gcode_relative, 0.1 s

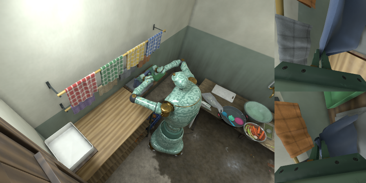R 585 -171 1073, 84 -3 -55, -55 3 -84, 9. L 591 44 1072, 83 -4 -55, -55 2 -83, 7. Base. Camera -187 984 2275, 41 -50 -76, -74 -67 4

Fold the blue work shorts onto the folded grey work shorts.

T1 G91 G1 X9.3 Y-4.3 Z-0.2 A-0.1 B-3.2 C0.8 S5.3
T2 G91 G1 X6.6 Y-4.0 Z-0.6 A-0.3 B-3.0 C0.8 S6.0
